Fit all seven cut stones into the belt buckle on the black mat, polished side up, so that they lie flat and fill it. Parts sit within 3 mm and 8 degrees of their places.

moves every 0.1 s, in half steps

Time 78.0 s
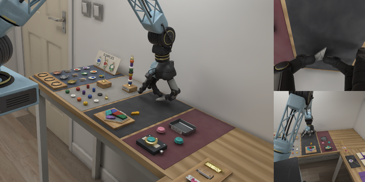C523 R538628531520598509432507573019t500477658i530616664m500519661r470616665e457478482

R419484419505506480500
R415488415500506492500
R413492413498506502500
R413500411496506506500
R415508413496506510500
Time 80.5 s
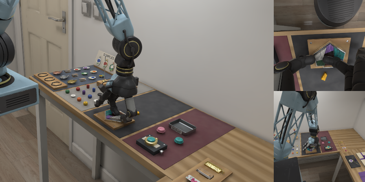C523 R494632487498600501439498579019t500477658i530616664m500519661r470616665e438467462

R500502500
hold
R500502500
hold
hold
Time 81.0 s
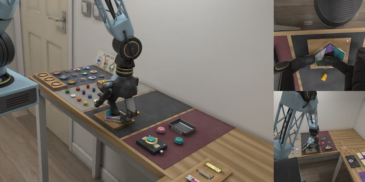C523 R494633487498600502439498579019t500477658i530616664m500519661r470616665e438467462

Rt500501500i500502498r500503498
Ri500501499m500499500r500501499
Rt500499500i500501500m500501500r500499500
Rr500499501
Rt500498500m500502500r500498502
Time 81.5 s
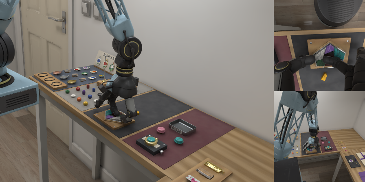C523 R494633487498600502439498579019t500476658i530615665m500519660r470616665e438467462

Ri500501500m500502500r500497502
Rt500496500i500501500m500505501r500499500
Rt500497500m500505501r500501499
Rt500498500m500505501r500503498
Rm500505501
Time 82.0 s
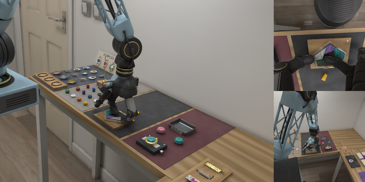C523 R494633487498600502439498579026t500473658i530616664m500523660r470615665e438467462

hold
Rm500503500r500499501
hold
Rr500500501
Rm500501501r500499500
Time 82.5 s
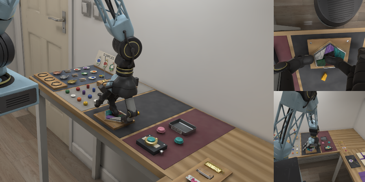C523 R494633487498600502439498579030t500473658i530616664m500526660r470614666e438467462

Rt500503500i500509493m500499500r500510492
R500490500t500505500m500495500
R500482502500502498500t500503499i500506495m500495498r500511491
R506476510501506486500t500507497i500496503m500488495r500502498
R513476523503510474500t500511494i500493506m500483491r500495504
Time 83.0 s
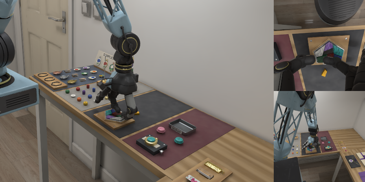C523 R495629488504600502442501581016t500478657i530621660m500517657r470619662e434465464

R521482535505514470500t500500501i500502498m500501502r500504496
R526492541507516472500t500499501i500504497m500502503r500506495
R534504545507518482500t500495503i500506495m500509506r500506495
R536512549506520494500m500505502r500505496
R538518547504520510500r500504496
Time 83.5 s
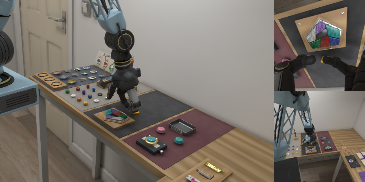C523 R503629500520598505456505590018t500478658i530625657m500519660r470623659e432463474

R538522544501518524500r500503497
R531520535499514530500
R523516527497510528500r500504496
R511508514497504518500
R504504506
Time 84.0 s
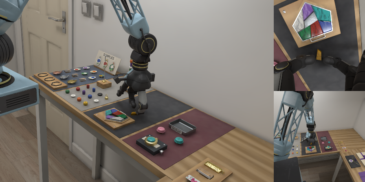C523 R509633507499600502464498593020t500477658i530625657m500521660r470622660e448471474

hold
hold
R500504500
R500510500
R500514500
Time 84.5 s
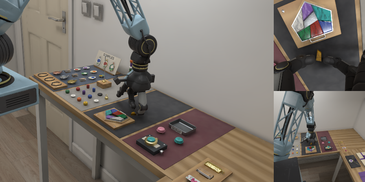C523 R509634507500600502464498593020t500477658i530625657m500521660r470622660e449472474

R500514500
R498510500
R498508500
hold
hold
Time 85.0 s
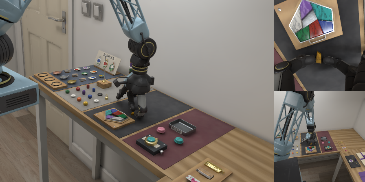C523 R509637507500600502464498593020t500477658i530625657m500521660r470622660e451473475

hold
R500500500t500502500m500498500r500503497
Rt500505500m500495500
hold
Rt500504500m500495500
Rt500503500m500495500
Rt500503500m500495500
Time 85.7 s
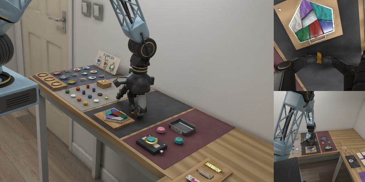C523 R509637507500600502464498593009t500482658i530625657m500514660r470621660e451473475

Rt500504500m500495500
Rt500500499i500499501m500498498r500502498
R500502500i500497503r500501499
Ri500496503r500500499
Ri500496503r500500499
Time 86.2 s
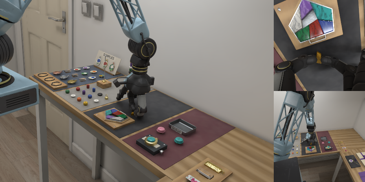C523 R509637507500600502464498593009t500482658i530621660m500513660r470618663e451473475

hold
Rt500501499i500495504m500498500r500503498
hold
hold
R500492500
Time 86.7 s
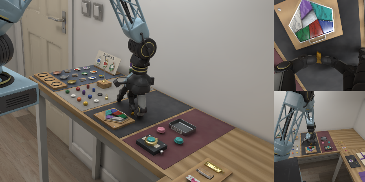C523 R509637507500600502464498593008t500482658i530616664m500513660r470618663e451473475

R500484498500504500500
R498482498500514498500
R494482496502526496500
R492484496502538492500
R490486494504548490500
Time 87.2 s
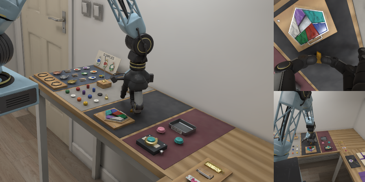C523 R508632506504600503484497599008t500482658i530616664m500513660r470618663e446470476

R488490494504556488500
R484492489507562486500
R484490489511570486500
R484490489512576488500
R484494489514580491500
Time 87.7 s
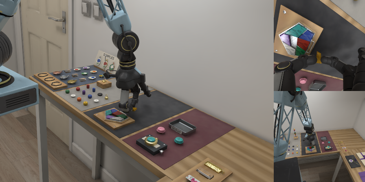C523 R505630503518598505543487589008t500482658i530616664m500513660r470618663e436464482

R482494489516584493500
R480494487518590495500
R483492485520594499500
R484494487520594503500
R483494485520596505500
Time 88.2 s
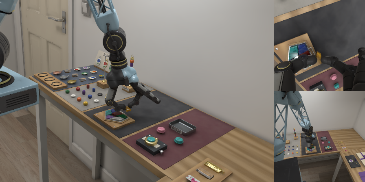C523 R500629500524597505594476526008t500482658i530616664m500513660r470618663e428462489

R482496487522598505500
R480496487522598505500
R483498485520598505500
R482500487520598505500
R482502487520596505500
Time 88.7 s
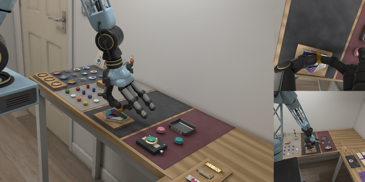C523 R496628497523597503578484439008t500482658i530616664m500513660r470618663e423460495

R485504485518594507500
R486504487516588511500
R486504489512584512500
R488504488509580514500
R488504490507578514500
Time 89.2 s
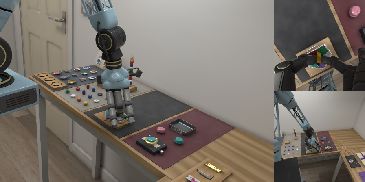C523 R492629493514599501513499401008t500482658i530616664m500513660r470618663e423462505

R490506492505574516500
R490506492501566516500
R492504492499558514500
R492504494500552512500
R492502494500542508500
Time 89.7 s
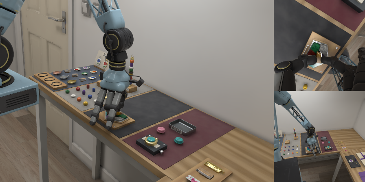C523 R489630491502600499459499409008t500482658i530616664m500513660r470618663e426467519

R496502494498532506500
R498500496498518504500
hold
hold
R498502502500502498500
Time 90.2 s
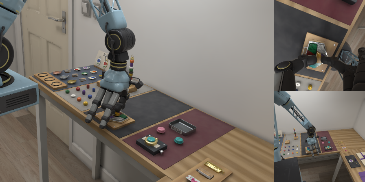C523 R489630491499600498449498414008t500482658i530616664m500513660r470618663e426469523

R498502504498502496500
R496504502498502496500
R498504502
hold
R500502502
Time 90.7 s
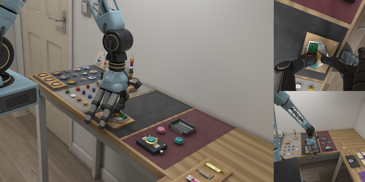C523 R488631491501600497448498415008t500482658i530616664m500513660r470618663e426469523

hold
R500500500500502500500
hold
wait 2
R498502498
R498504498
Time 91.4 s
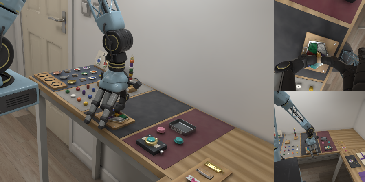C523 R488632491501600497447498415008t500482658i530616664m500513660r470618663e426469524

R500506500
hold
R500504500
hold
hold
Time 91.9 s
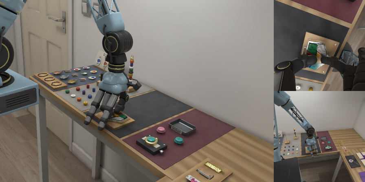C523 R488633491501600497447498415008t500482658i530616664m500513660r470618663e427470524

hold
Rt500501500m500498499r500501499
Rm500499500
Rt500499500m500501500r500501500
Rr500501499
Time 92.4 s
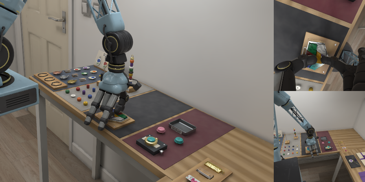C523 R488633491501600497447498415009t500481658i530616664m500514660r470617664e427470524

Rt500498500m500502500
Rt500496500i500504497m500505500r500504497
Rt500497500i500506495m500505500r500505496
Ri500507494r500505495
Ri500505495r500503497
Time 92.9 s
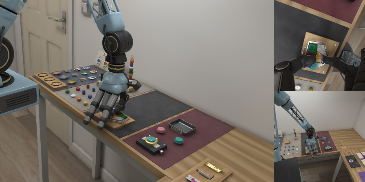C523 R488633491501600497447498415017t500478658i530622659m500519660r470621660e427470524

Ri500504497r500502498
Rr500505496
hold
hold
R500490500t500497500m500503499
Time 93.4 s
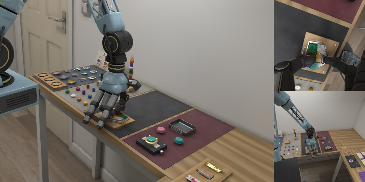C523 R488633491501600497447498415018t500478658i530625657m500519660r470625657e427470524

R500478500t500494500m500507499
R498462500500500496500t500491501m500510500
R496450500502500492500t500489500m500511500
R492440498502500488500t500488503m500512503
R490436498503500484500t500488508m500512508
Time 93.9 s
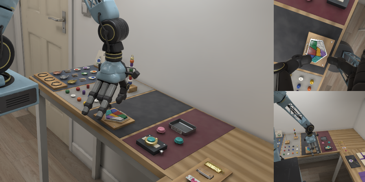C523 R487621491508600498447503415045t500465659i530625657m500533662r470625657e416463518

R492444500503500482500t500487513m500508510
R492458500503500484500t500489515m500511515
R496468498502500488500t500489510m500510510
R494470500502498490500t500493506m500509507e454478434
R494468500502500488500t500495502e453478420
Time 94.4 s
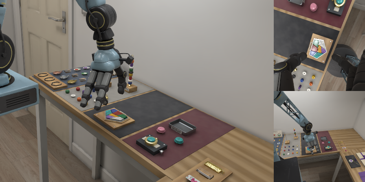C523 R486611491520598501448512415078t500449676i530625657m500550678r470625657e399455502

R492470498502500488500t500499500e455480412
R492476500502500492500e466486405
R496480500500500494500t500501499e476492397
R498486498500500494500t500499500e486496393
R498490500502500494500t500499500e491500410
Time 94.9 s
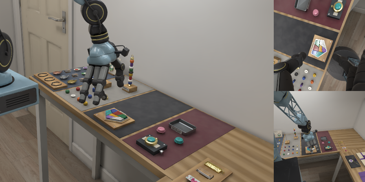C523 R484605490527596503449516415080t500448676i530625657m500551678r470625657e391452476

R498490502502500494500
R498486500500500494500
R498482500500500494500
R498482500502500494500
R498486500502500494500
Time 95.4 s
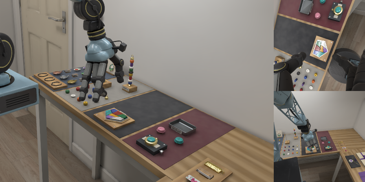C523 R484601491532595504450520416080t500447676i530625657m500551678r470625657e387453463

hold
hold
hold
hold
hold
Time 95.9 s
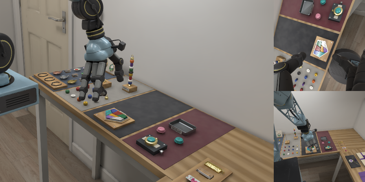C523 R484601490533594504451521416080t500447676i530625657m500551678r470625657e385453461

hold
hold
hold
hold
hold
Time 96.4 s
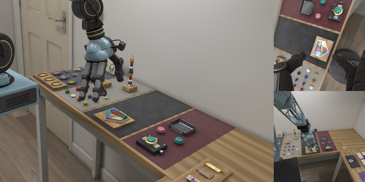C523 R484601491533594504451521416080t500447676i530625657m500551678r470625657e385453461

done
